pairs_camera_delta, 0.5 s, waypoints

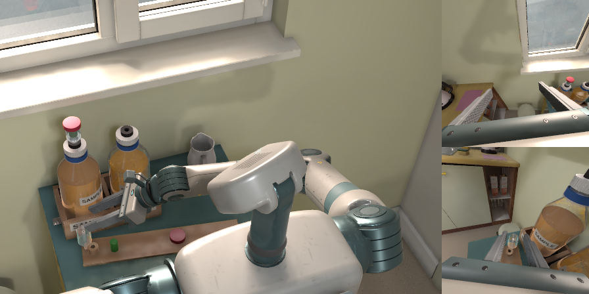R -325 180 1838, -82 36 44, 6 -72 69, 46. L -556 -17 1337, -45 -10 89, 86 -29 41, 128. Base. Camera 1598, 5 -69 -72

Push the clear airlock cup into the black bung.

R: position x=-14 y=+24 z=+20 rotation rx=+0.0 ry=-1.8 rz=-1.3 | L: position x=+0 y=+0 z=+0 rotation rx=+0.0 ry=+0.0 rz=+0.1 | base forward=+0 left=+0 turn_left=+0.0
